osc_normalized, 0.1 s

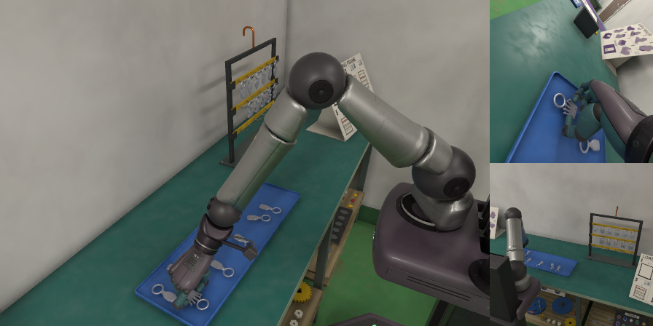R 510 323 784, 16 -2 -99, 16 99 1, 16, tips 17 25 107, 18 68 107, 6 45 63, -10 42 57, -22 41 52. Base. Camera 148 719 1496, 40 -74 -54, -89 -46 -1

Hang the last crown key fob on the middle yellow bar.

[0.011, -0.084, 0.061, 0.068, 0.014, -0.139, 0.97, 0.000, 0.000, 0.000, 0.000, 0.000, 0.000, 0.000, 0.000, 0.000, 0.000, 0.000, 0.000, -0.002, 0.006, -0.005, 0.000, 0.000, 0.000]
